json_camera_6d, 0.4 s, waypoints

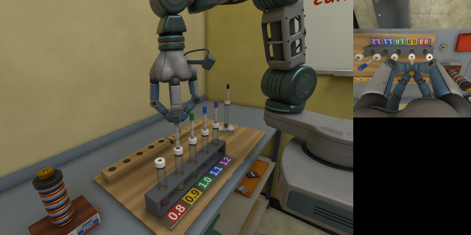R -2 -3 459, 5 93 36, -100 8 -6, 7, tips 0 -14 155, 13 0 156, 0 12 155, -13 0 155. Base. Camera 424, -6 -93 -36
{"arm": {"position": [-0.002, -0.003, 0.459], "rotation": [0.080, 0.354, -0.932, -0.995, 0.080, -0.055], "gripper": 0.007, "thumb": [0.000, -0.014, 0.155], "index": [0.013, 0.000, 0.156], "middle": [0.000, 0.012, 0.155], "ring": [-0.013, 0.000, 0.155]}, "base": [0.000, 0.000, 0.000]}

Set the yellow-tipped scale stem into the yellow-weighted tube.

{"arm": {"position": [-0.001, 0.007, 0.463], "rotation": [0.082, 0.358, -0.930, -0.995, 0.076, -0.058], "gripper": 0.000, "thumb": [0.000, -0.006, 0.151], "index": [-0.004, 0.000, 0.146], "middle": [0.000, -0.004, 0.146], "ring": [0.003, 0.000, 0.146]}, "base": [-0.001, 0.000, 0.000]}
